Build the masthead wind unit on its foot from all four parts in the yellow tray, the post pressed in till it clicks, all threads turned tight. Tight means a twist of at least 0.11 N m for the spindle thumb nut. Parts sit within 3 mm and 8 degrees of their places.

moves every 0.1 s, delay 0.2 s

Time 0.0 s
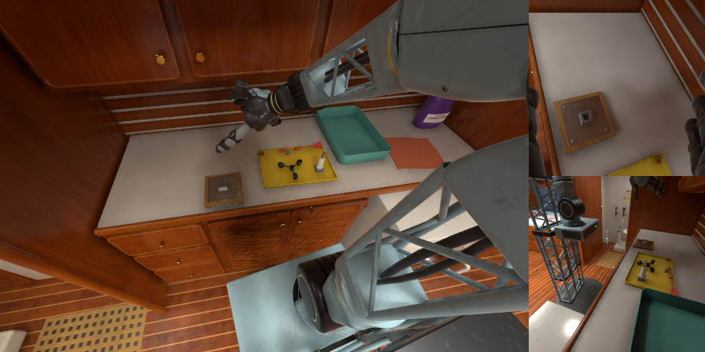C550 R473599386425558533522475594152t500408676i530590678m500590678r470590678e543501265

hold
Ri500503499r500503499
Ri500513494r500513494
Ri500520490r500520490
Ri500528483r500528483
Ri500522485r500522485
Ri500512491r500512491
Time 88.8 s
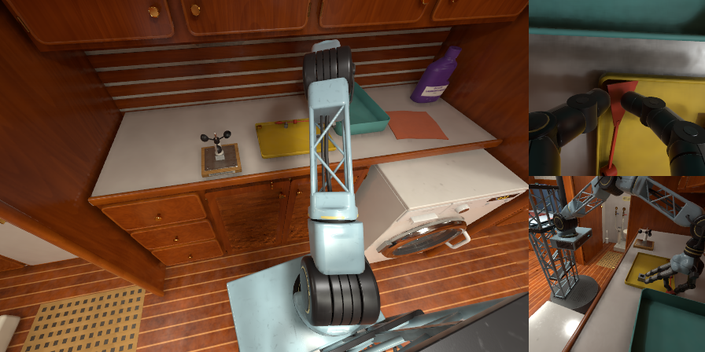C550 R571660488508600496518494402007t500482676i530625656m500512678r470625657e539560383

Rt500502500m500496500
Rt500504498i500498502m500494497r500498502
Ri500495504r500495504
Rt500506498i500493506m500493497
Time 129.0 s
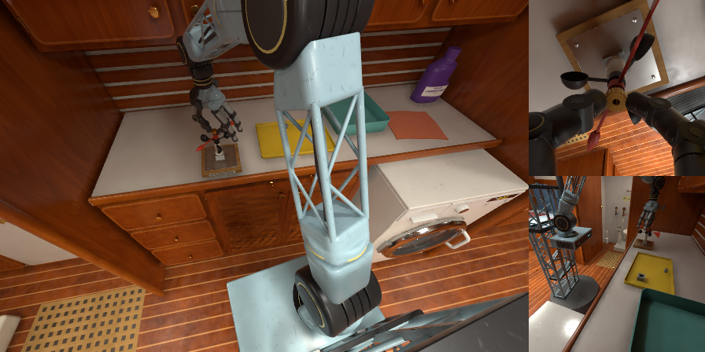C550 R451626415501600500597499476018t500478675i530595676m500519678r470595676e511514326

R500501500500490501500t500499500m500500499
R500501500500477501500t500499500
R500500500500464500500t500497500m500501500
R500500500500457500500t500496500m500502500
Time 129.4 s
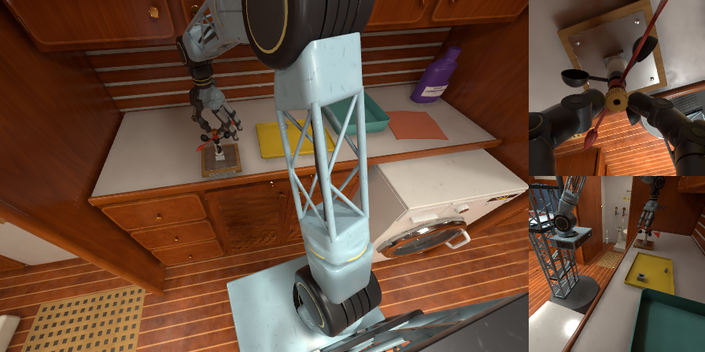C550 R451626415500600500599500489022t500476675i530595676m500522678r470595676e512514327

R500500500500456500500t500497500
R500500500500456500500t500500499e511502508
R500500500500456500500t500502500
R501500501500456500500i500505497m500501500r500505497
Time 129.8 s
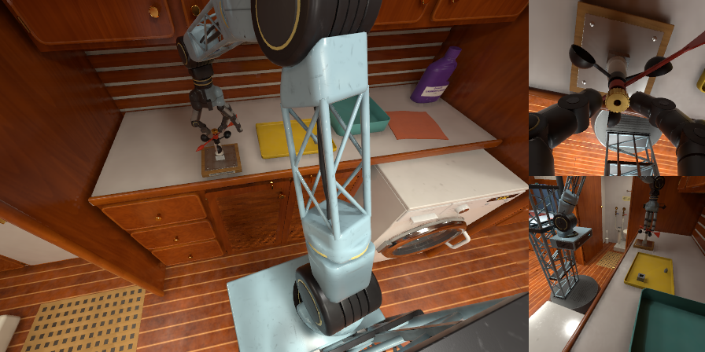C550 R451626415500600500590500543027t500473675i530595676m500523678r470595676e514515329

R500499500500456500500t500500501i500514492m500502500r500514492
R500499500500457500500i500520488r500517491
R501500500499457500500t500498500i500519488r500516490
R501500500499456500500t500499500r500514490
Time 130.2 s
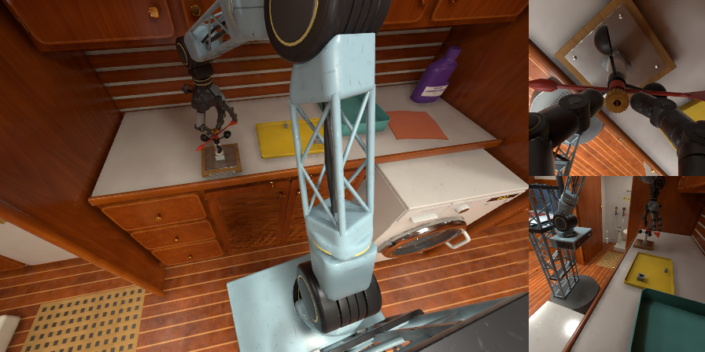C550 R450626415500600500537500593028t500474675i530603672m500525678r470603672e520515332

R500500500500456500500i500508494r500512491
R500500499500456500500i500506496r500509493
R500500499500457500500i500505496e512503510
R500500501500457500500i500504497
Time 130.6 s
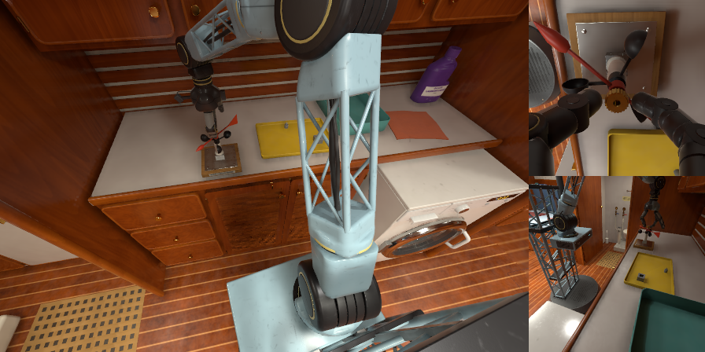C550 R451626415501600500472500596030t500473676i530619661m500526678r470622660e523516335

R501500501499457500500r500501499
R500500499499456500500
R500500500500456500500
R500500500500455501500
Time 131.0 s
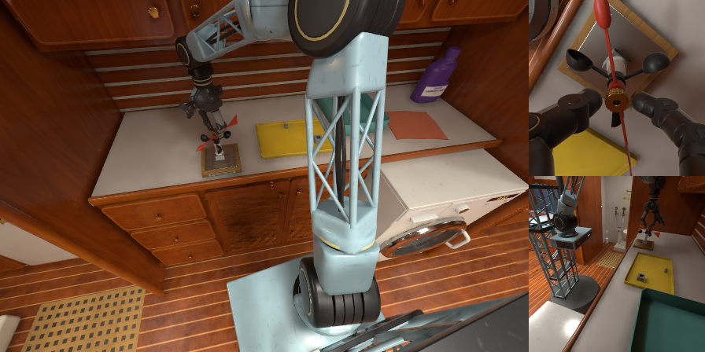C550 R451626415501600500419501558030t500473676i530625657m500526678r470624657e528518339

R500500500500455500500
R500500500500455500500e514507513
R500500500500455500500
R501500500500455500500
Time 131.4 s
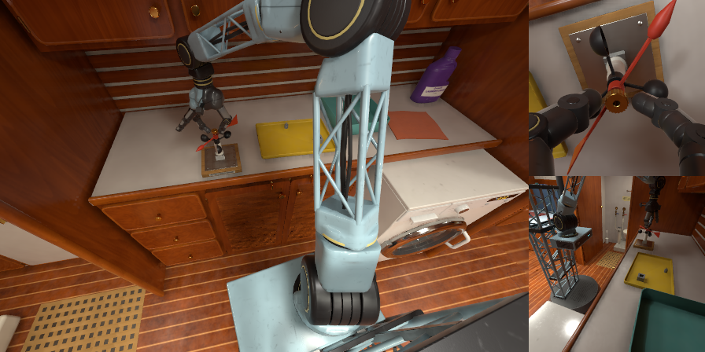C550 R450626415500600500400500494030t500473676i530625657m500526678r470625657e533520343

R500501500500454500500
R499500500500454500500
R500500500500455500500
R500500500500455500500e516513517
